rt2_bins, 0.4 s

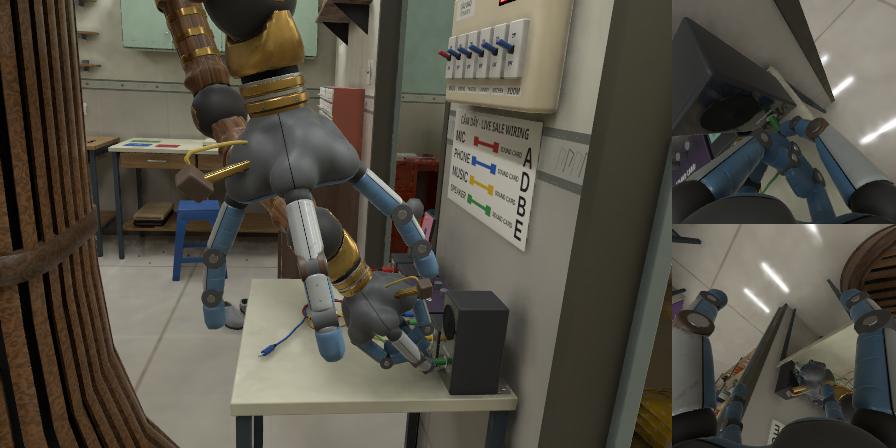R 399 -459 1048, 25 0 -97, 1 100 0, 195, tips 0 -110 179, 109 0 179, 0 109 179, -109 0 179. L 595 -223 823, 66 -1 -75, -1 -100 0, 1, tips 0 5 174, -27 0 109, -2 -15 171, 15 -1 139. Base. Camera 355 -945 1248, 11 96 -26, 99 -10 4

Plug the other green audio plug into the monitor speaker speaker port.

0 128 128 128 128 128 128 0 128 128 128 128 128 128 128 128 128 128 128 128 128 128 128 128 128 128 232 128 148 139 128 128 128 128 109 138 128 128 128 128 128 128
